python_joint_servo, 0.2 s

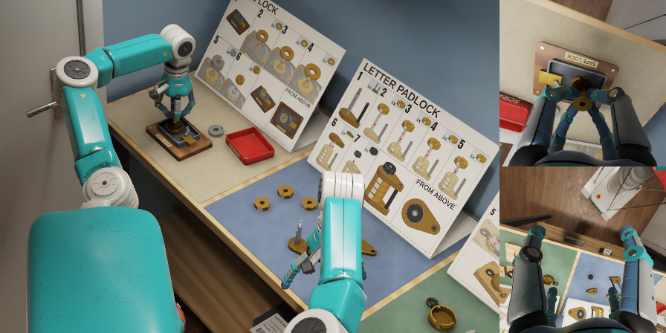R joints 125 35 -78 80 123 -98 -16, 418 -21 1090, 0 0 -100, 0 100 0, 126, tips 0 -73 123, 72 0 123, 0 72 123, -72 0 123. L joints 107 123 -111 80 -77 89 154, 254 727 924, -1 0 -100, -100 1 1, 20, tips 0 16 122, 17 0 121, 0 -17 122, -17 0 122. Torso joints 330. Base. Camera -7 -976 2215, 20 74 -65, 98 -21 7
right.servo_j([2.181, 0.615, -1.360, 1.396, 2.141, -1.711, -0.279])
right.gripper.move(0.126)
right.move_thumb(0.000, -0.073, 0.123)
right.move_index(0.072, 0.000, 0.123)
right.move_middle(0.000, 0.072, 0.123)
right.move_ring(-0.072, 0.000, 0.123)
left.servo_j([1.866, 2.153, -1.929, 1.394, -1.339, 1.550, 2.685])
left.gripper.move(0.020)
left.move_thumb(0.000, 0.016, 0.122)
left.move_index(0.017, 0.000, 0.121)
left.move_middle(0.000, -0.017, 0.122)
left.move_ring(-0.017, 0.000, 0.122)
torso.move(0.330)
base.move(0.000, 0.000, 0.000)

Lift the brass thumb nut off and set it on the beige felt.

left.servo_j([1.862, 2.141, -1.899, 1.324, -1.339, 1.591, 2.624])
left.gripper.move(0.005)
left.move_thumb(0.000, -0.014, 0.099)
left.move_index(-0.022, 0.000, 0.086)
left.move_middle(0.000, 0.023, 0.086)
left.move_ring(0.022, 0.000, 0.087)
